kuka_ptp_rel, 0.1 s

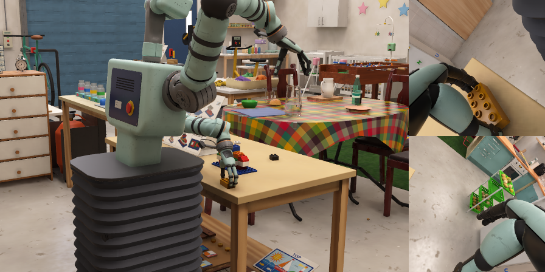R joints 28 147 2 126 136 -72 85, 372 -312 434, 0 0 -100, 91 -42 0, 81, tips 13 -10 103, 18 89 104, 3 90 105. L joints 52 26 -70 107 80 -67 0, 309 -66 19, 0 0 -100, 17 99 0, 61, tips 13 -2 104, 18 -76 105, 4 -76 105. Torso joints 249. Base. Camera -724 -1472 563, 54 82 -21, 83 -55 0

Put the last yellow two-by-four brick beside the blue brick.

L: PTP_REL {A1 0.07, A2 0.02, A3 0.02, A4 0.04, A5 0.06, A6 -0.03, A7 0.06}
L: GRIP(45.6)
L: SET_thumb({thumb_x 0.0, thumb_y -3.4, thumb_z -0.1})
L: SET_index({index_x 0.0, index_y 1.9, index_z -0.1})
